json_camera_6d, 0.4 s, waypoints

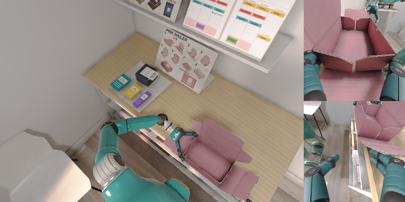R 405 509 1007, -42 -24 87, 62 -78 7, 76, tips 0 -47 146, 12 45 147, -12 46 147. L 228 266 1176, 73 68 -8, -66 66 -36, 126, tips 0 85 139, 12 -85 139, -12 -84 140. Base. Camera 1190, -9 -54 -84
{"right": {"position": [0.405, 0.509, 1.007], "rotation": [-0.668, -0.570, -0.479, 0.616, -0.785, 0.075], "gripper": 0.076, "thumb": [0.000, -0.047, 0.146], "index": [0.012, 0.045, 0.147], "middle": [-0.012, 0.046, 0.147]}, "left": {"position": [0.228, 0.266, 1.176], "rotation": [0.190, -0.312, -0.931, -0.659, 0.663, -0.357], "gripper": 0.126, "thumb": [0.000, 0.085, 0.139], "index": [0.012, -0.085, 0.139], "middle": [-0.012, -0.084, 0.140]}, "base": [0.000, 0.000, 0.000]}

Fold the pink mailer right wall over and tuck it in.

{"right": {"position": [0.412, 0.462, 0.999], "rotation": [-0.862, -0.111, -0.494, 0.200, -0.971, -0.131], "gripper": 0.077, "thumb": [0.000, -0.047, 0.146], "index": [0.012, 0.046, 0.147], "middle": [-0.012, 0.046, 0.147]}, "left": {"position": [0.228, 0.270, 1.177], "rotation": [0.194, -0.316, -0.929, -0.666, 0.653, -0.361], "gripper": 0.126, "thumb": [0.000, 0.073, 0.144], "index": [0.012, -0.075, 0.144], "middle": [-0.012, -0.074, 0.145]}, "base": [0.000, 0.000, 0.000]}
